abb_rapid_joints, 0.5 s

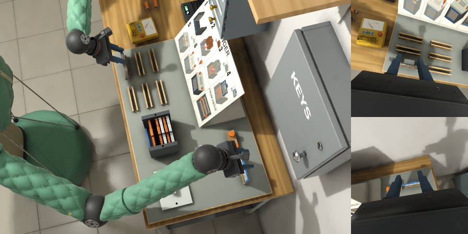R joints 51 27 -15 85 -147 84 5, 1027 -384 207, 69 9 -72, 13 -99 0, 43. L joints 92 43 -101 139 -135 92 105, 619 108 125, 63 8 -77, 13 -99 0, 42. Torso joints 664. Camera 796 -669 1499, 1 34 -94, 99 -11 -3
T_ROB_R: MoveAbsJ [51.0,26.9,-14.8,85.1,-147.1,84.3,5.2], vmax, fine, tool0;
T_ROB_R: g_MoveTo 42.9;
T_ROB_L: MoveAbsJ [91.8,43.5,-101.0,138.7,-135.2,92.4,104.8], vmax, fine, tool0;
T_ROB_L: g_MoveTo 42.1;
Set_torso [664.0];

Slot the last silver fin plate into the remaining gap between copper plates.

T_ROB_L: MoveAbsJ [91.8,43.5,-100.9,138.7,-135.2,92.3,104.8], vmax, fine, tool0;
T_ROB_L: g_MoveTo 20.1;
